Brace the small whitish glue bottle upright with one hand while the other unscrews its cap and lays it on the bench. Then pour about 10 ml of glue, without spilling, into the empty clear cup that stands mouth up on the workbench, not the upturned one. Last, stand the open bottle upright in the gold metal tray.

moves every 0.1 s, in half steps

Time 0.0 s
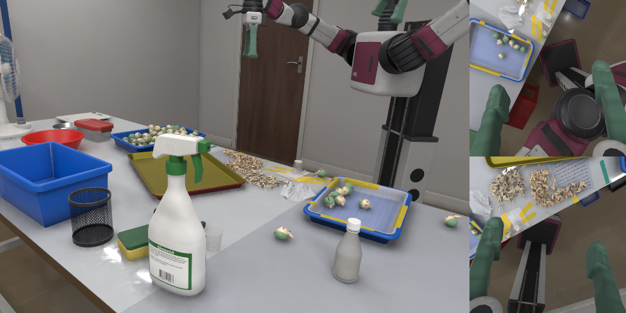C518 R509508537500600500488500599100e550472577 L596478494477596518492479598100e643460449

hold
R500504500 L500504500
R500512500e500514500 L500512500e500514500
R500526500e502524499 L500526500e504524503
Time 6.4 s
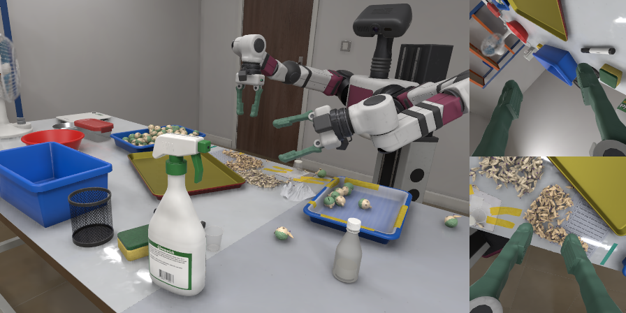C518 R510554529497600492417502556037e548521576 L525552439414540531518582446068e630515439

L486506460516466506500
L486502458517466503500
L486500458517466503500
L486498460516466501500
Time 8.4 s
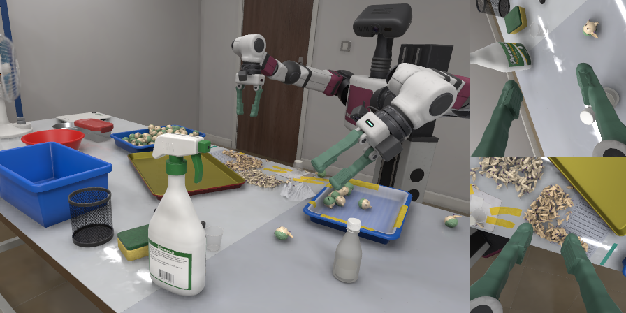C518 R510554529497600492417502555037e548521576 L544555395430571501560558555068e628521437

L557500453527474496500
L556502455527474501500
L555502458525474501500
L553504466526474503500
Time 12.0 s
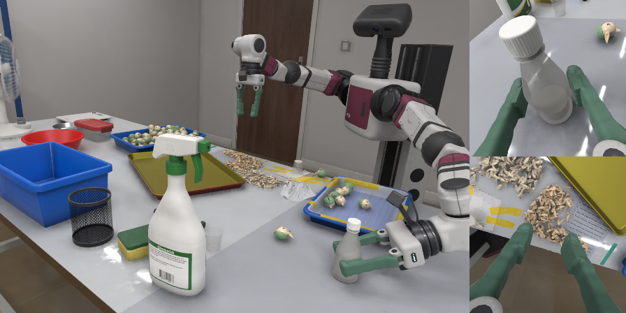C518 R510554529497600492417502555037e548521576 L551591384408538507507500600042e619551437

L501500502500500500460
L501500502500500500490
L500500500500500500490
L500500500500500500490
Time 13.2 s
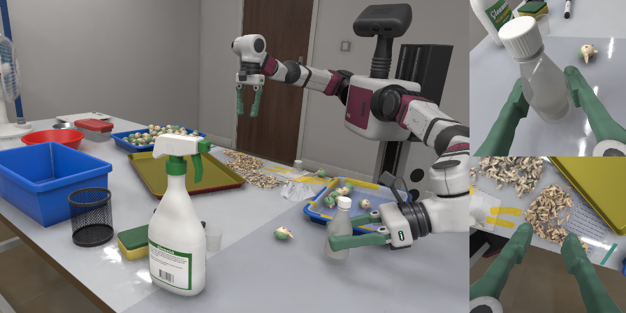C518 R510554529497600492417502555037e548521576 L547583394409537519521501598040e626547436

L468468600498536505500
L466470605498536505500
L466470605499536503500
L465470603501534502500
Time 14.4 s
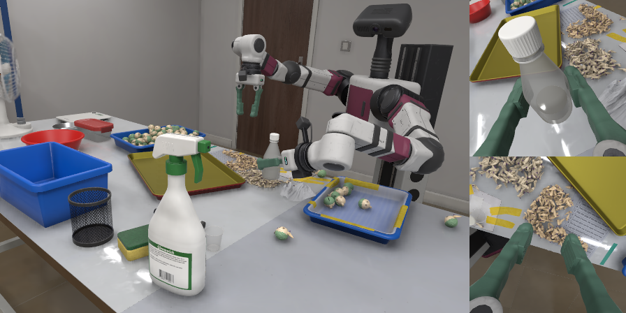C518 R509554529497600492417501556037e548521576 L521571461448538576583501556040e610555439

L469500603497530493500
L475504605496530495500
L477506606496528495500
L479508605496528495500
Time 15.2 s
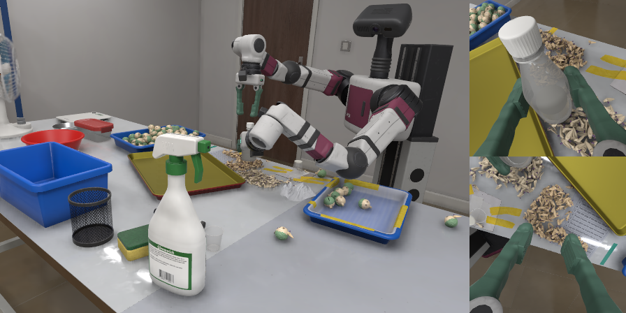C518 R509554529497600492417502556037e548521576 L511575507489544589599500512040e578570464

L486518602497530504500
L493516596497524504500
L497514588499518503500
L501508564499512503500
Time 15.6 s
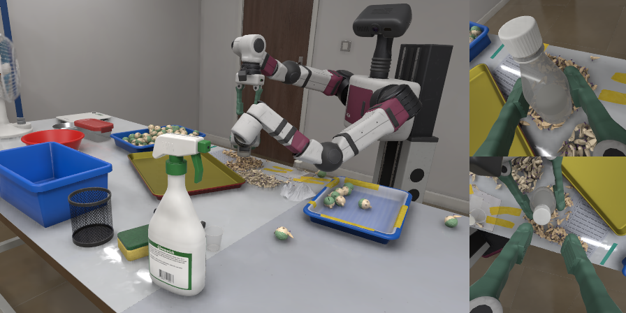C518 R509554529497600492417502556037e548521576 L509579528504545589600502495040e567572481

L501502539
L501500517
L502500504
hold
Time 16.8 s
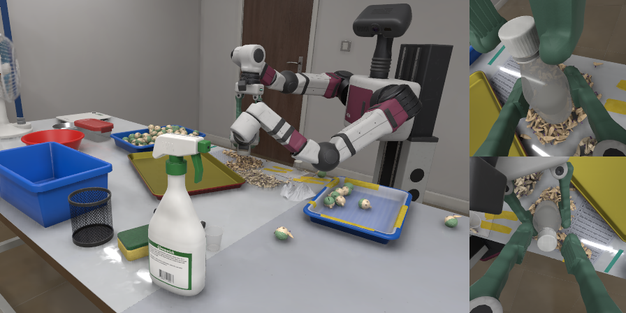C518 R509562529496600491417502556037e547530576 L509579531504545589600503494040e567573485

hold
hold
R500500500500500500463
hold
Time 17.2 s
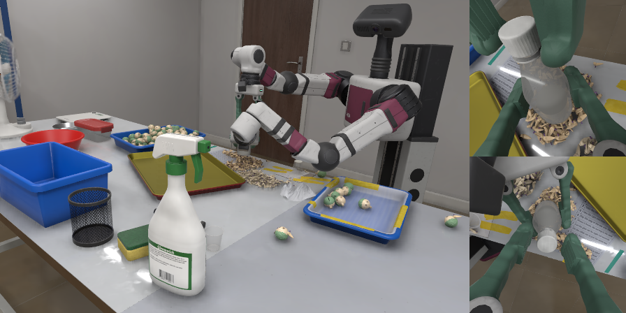C518 R509562529496600491417502556037e547531576 L509579531504545589600503494040e567573485

hold
hold
hold
hold
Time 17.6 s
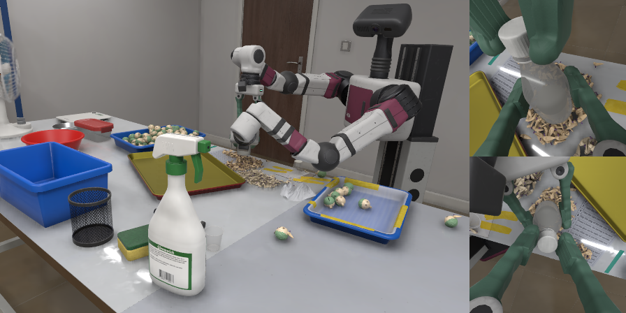C518 R510562529496600491417502555022e547531576 L509579531504545589600502494040e567573485

hold
hold
hold
hold
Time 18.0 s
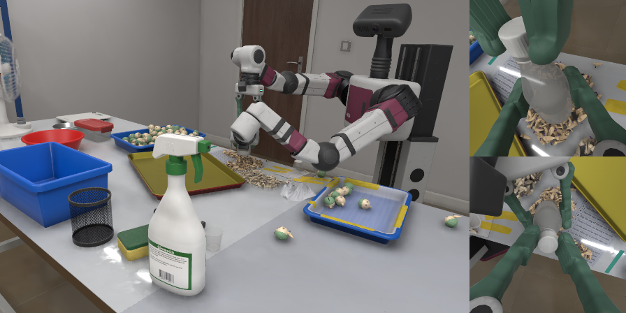C518 R509562529496600491417502555021e547531576 L509579531504545589600502494040e566573485

hold
hold
R501498502500494500500
R500498500501472502500
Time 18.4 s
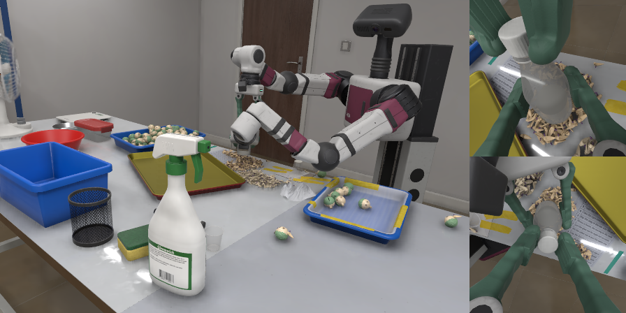C518 R509562529497600491415502552020e547531576 L509579531503546589600502495040e567573485

R500498500503444505500
R500498500503416507500
R501498502504398509500
R501498502502392510500
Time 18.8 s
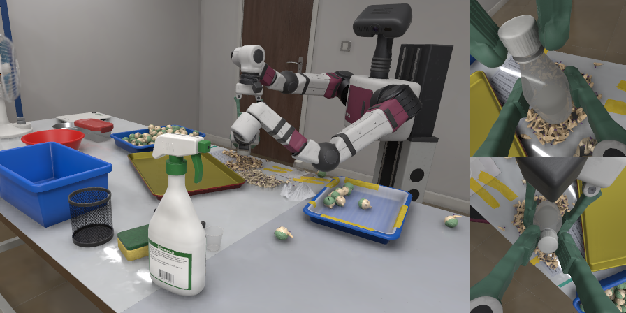C518 R510562529497600491401496490020e547530576 L509579531504545589600503494040e567573485

R501498502502392510500
R500498500504394509500
R500498500504394509500
R500498500503392512500
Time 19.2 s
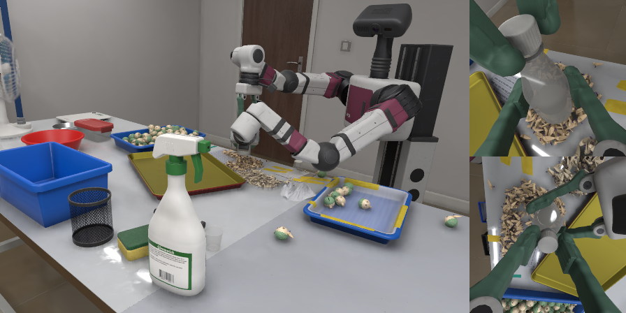C518 R509562529497600491439491421020e547530576 L509579531504545589600503494040e567573485

R501498502503392512500
R501498502504394509500
R500498500504394509500
R500498500502394510500
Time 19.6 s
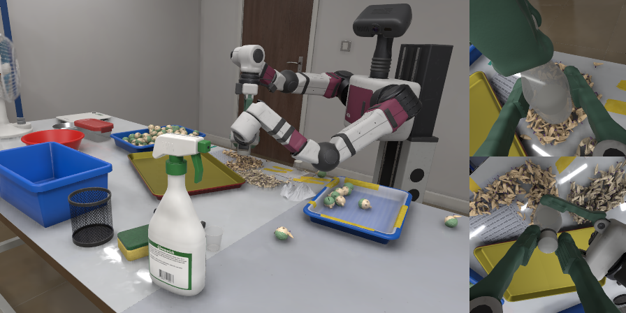C518 R510562529497600491516492402020e547530576 L509579531504546589600503494040e567573485

R500496500502394510500
R501496502502392510500
R501498502503392512500
R500498500502394510500
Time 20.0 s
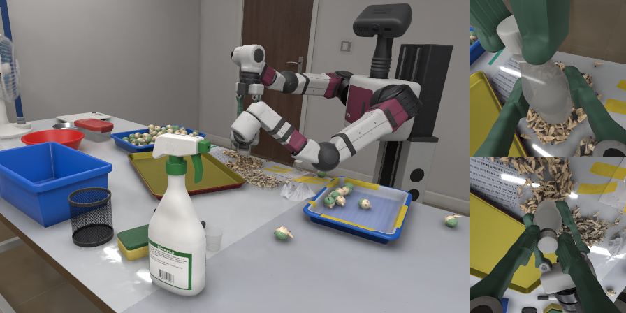C518 R510562529497600491583498444020e547530576 L509579531504546589600503494040e567573485

R500498500504394509500
R500496500503392512500
R500498500502392510500
R501498502504394509500
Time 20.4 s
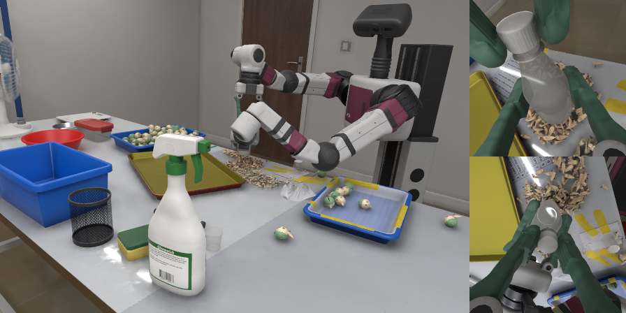C518 R510562529497600491597505522020e547530576 L509579531504546589600503494040e567573485

R499498503502394510500
R500498500502394510500
R500498500504394509500
R500496500504394509500
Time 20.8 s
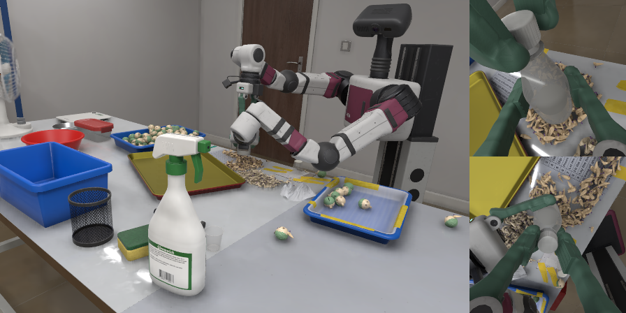C518 R510561529497600491551509586020e547530576 L509579531504545589600502494040e566573485

R500496500502392510500
R501498502502392510500
R501500502504402509500
R501496502503440505500
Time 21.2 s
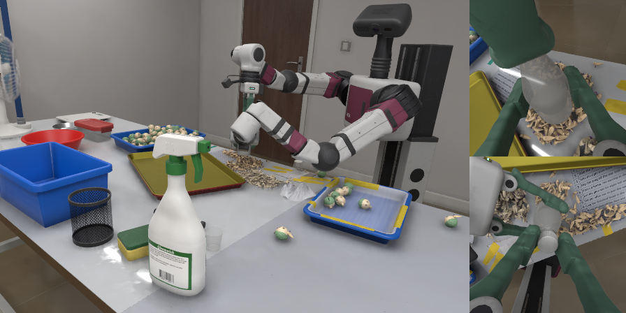C518 R509561529497600491479508597020e547530576 L509579531504545589600502494040e567573485

R500490500501478502500
R501484502
R501484502
R503490501
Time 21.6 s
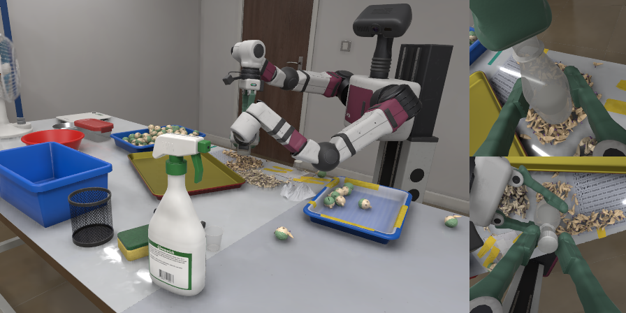C518 R510558529497600491475508596020e547527577 L509579531504545589600503494040e567573485

R502496499
R500500500
hold
R499498503
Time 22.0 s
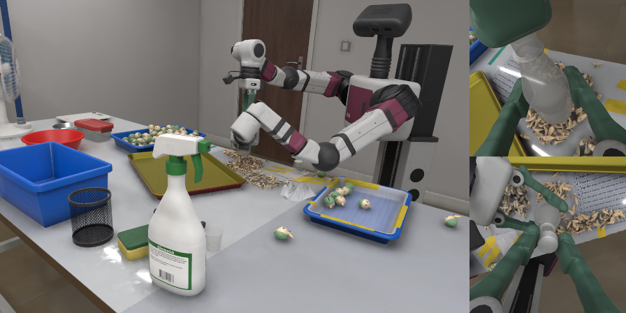C518 R510558529497600491475508597020e547526576 L509579531504545589600503494040e567573485

R493494508
R484490518 L500496500
R468492540 L498486496
R452504558500504500500 L498476490500498500500
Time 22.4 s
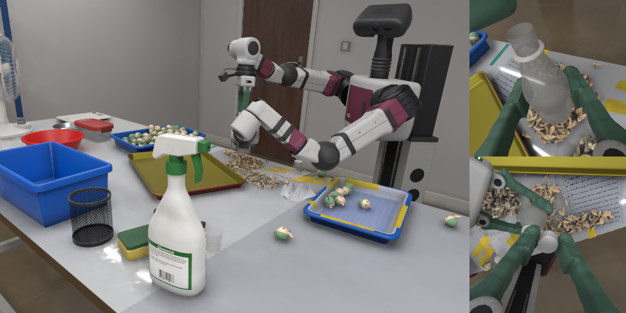C518 R504556535497600491475508597020e546524579 L509577530504545589600503494040e566573485

R452532567500512500500 L496474478500492500500
R457556567501520502500 L494476463500488500500
R459566568503524501500 L493484452499486503500
R461566572502524499500 L491490449499484503500
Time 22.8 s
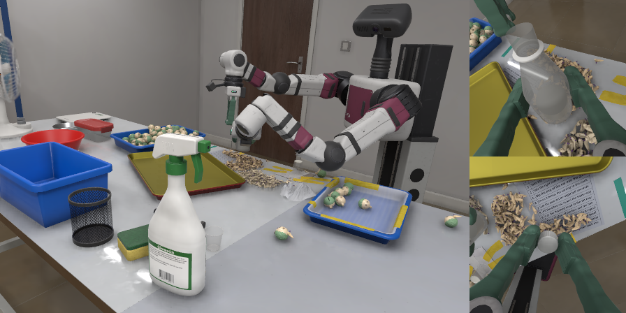C518 R494569551496600492490507599020e542533588 L508573522495546589600504504040e568571478

R463568571500524500500 L492496446498482501500
R465568570501524502500 L493498448498482501500
R465568570503524501500 L493502448498482501500
R465568570503524501500 L494502445498482501500
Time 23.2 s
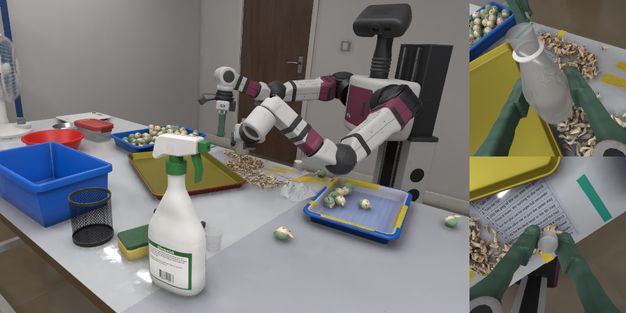C518 R486584566495600494509506599020e540542598 L506573510482547586598504518040e573570470

R467564565501524502500 L494502445498482501500
R469556557499520503500 L495502447496480502500
R480546536499512503500 L495502447496480502500
R492536515501506502500 L495502447496482502500
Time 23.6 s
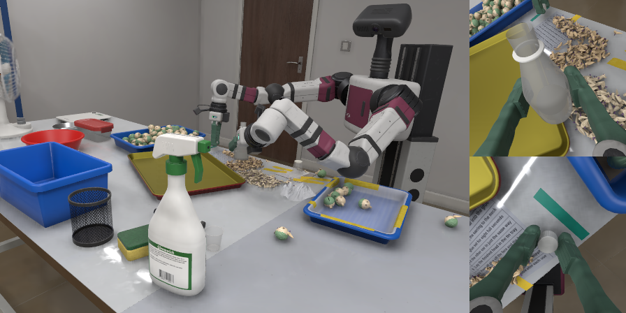C518 R481596577493600494521507598020e540545604 L505573498470549582595506532040e578569463

R497526504 L495502447496482500500
R500518500500500500519 L496500449496482500500
R500508500 L494500450496482502500
L495500447496480502500
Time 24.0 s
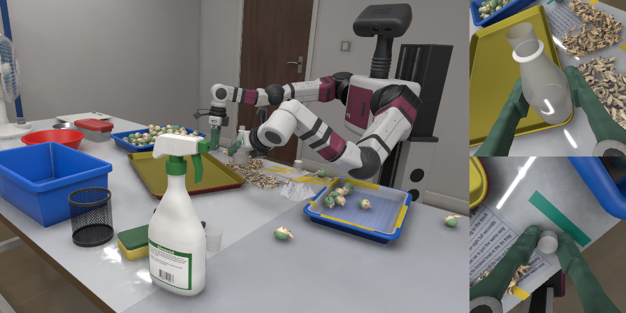C518 R481599577493600495521507597020e540546604 L503574487458551575589508544040e583568457

L494500436494476501500
L492500424491472500500
L494502412489470501500
L495504401486466502500
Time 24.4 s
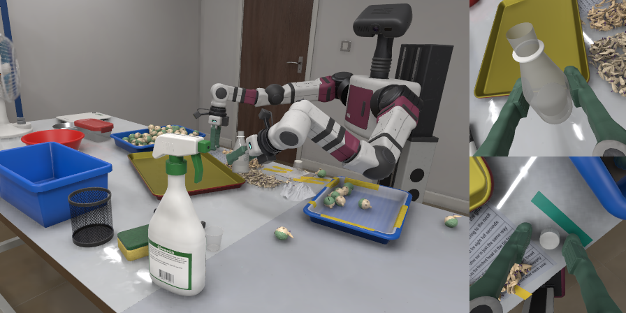C518 R481598576493600495521507598039e540546603 L502574468444556561578512562040e589565451

R499494503499500503500 L497506395482466504500
R497480504498500505500 L498504394478468504500
R494454505497500512500 L500506394475470503500
R491436509495500518500 L502506393475472503500
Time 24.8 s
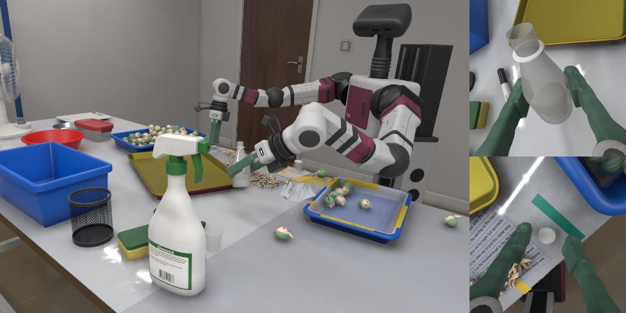C518 R479591577486599493521510597039e540550606 L502575445431562536561525575040e595562446

R481426520493500523500 L500506394472472502500
R468426531493500528500 L500504394471472500500
R460444541493500528500 L499502396470472501500
R457464545494500525500 L497504397470474501500
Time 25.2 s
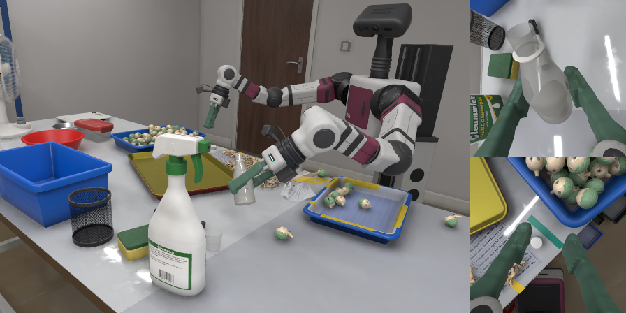C518 R472578585467594488518519597039e541551614 L503576422426566508545542579040e596560445

R465482534495500518500 L497506400471474500500
R477492522496500511500 L497508402471472499500
R489498510 L498508403471472499500
R495500504 L496510409471472500500
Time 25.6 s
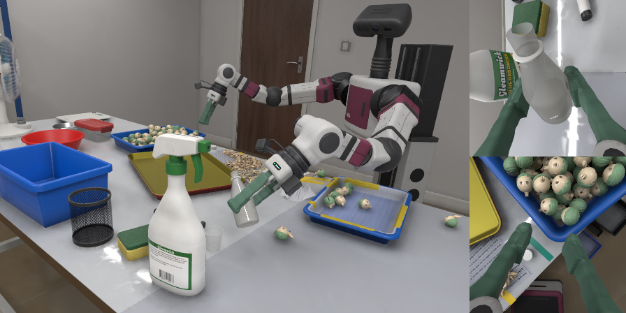C518 R468576589461591486517522596039e541550618 L502578400427566480531557576040e590559448

L494516417471472500500
L489522426471472500500
L486528442470474501500
L482532462472478502500
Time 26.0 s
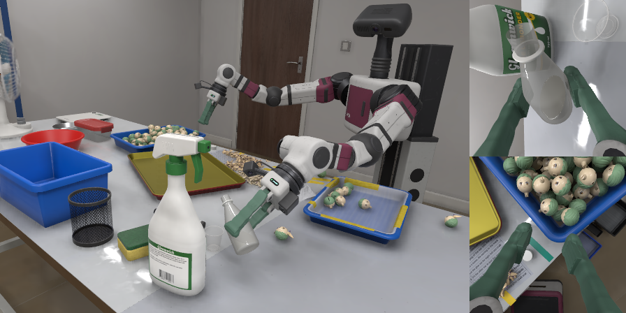C518 R468576589460591486517522596039e541550618 L501583385434558453516572567040e581558454

L482528482479486503500
L485520496486494502500
R502498499 L492510502492498502500
hold
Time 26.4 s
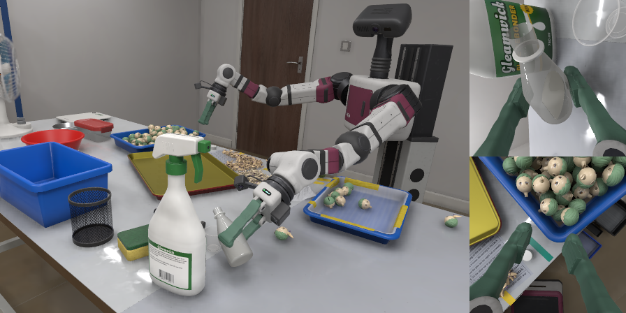C518 R468576589461591486517522596039e541550618 L498587383435553445512578561040e576558459

L499500503
hold
hold
hold
